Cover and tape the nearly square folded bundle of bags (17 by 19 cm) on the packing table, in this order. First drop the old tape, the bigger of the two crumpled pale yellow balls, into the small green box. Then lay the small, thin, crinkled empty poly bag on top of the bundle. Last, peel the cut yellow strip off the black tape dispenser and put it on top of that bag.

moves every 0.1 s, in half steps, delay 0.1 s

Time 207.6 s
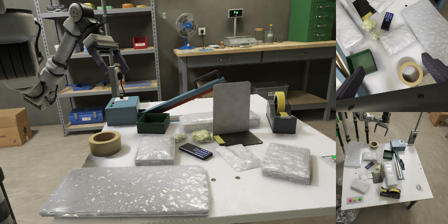C518 R454531454549582471466487407110e370553477

hold
Re484486501
Re460464500
Re444448499
Re441442496
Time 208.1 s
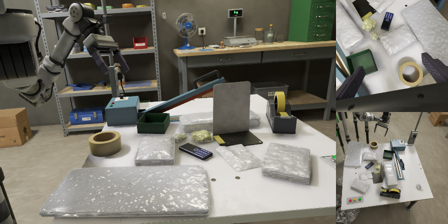C518 R454531454549582471466487407110e366550477

Re445438494
R500500500e453444493
Re474468495
hold
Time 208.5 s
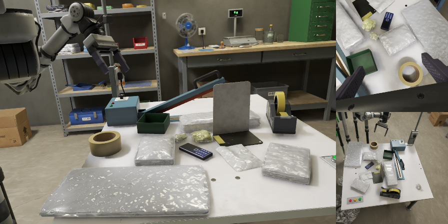C518 R454531454549582471466487407110e354537476

hold
hold
R501502498500500500493
R513508499500496503500
R528518499502490504487
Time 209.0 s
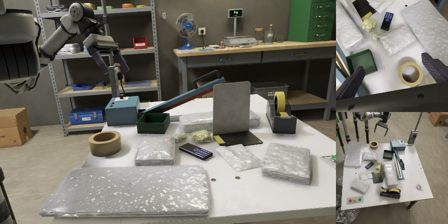C518 R455531454549582471466487407110e353536476

R550530497502484507500
R565540496502478507480
R576548494504474508500
R582552493504470508500
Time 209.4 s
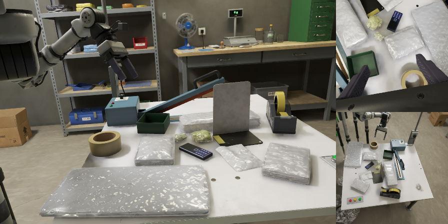C518 R466539453547585479480487403090e360532481

R584554494505468506500
R585554496505468506500
R585554496506470505500
R584554494505470504500
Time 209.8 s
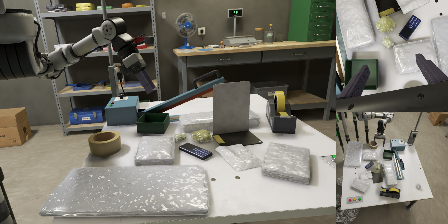C518 R484550452545589493503490401090e377527489

R584554494506468502500e604504514
R585554493506468502500
R583556492506468499500
R579558494506468499500
